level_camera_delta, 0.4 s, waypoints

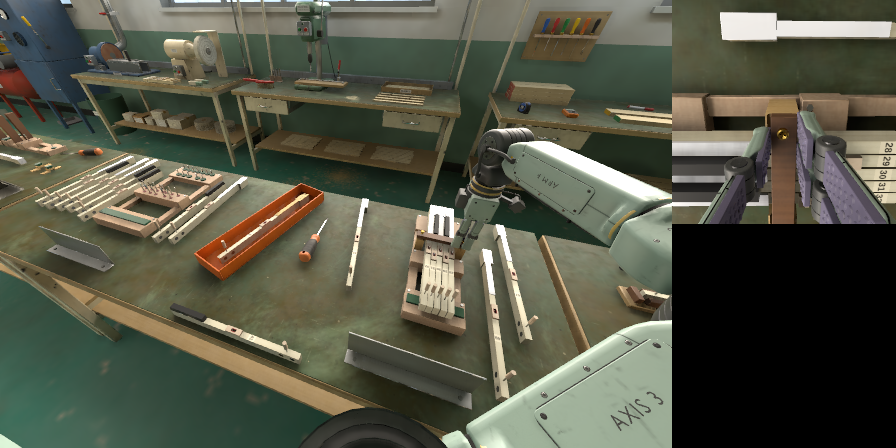R 325 446 456, 0 100 0, -34 0 -94, 19. Base. Camera 539, 0 66 76, 100 0 0

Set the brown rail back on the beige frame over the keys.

R501504500500501500490 B500500500
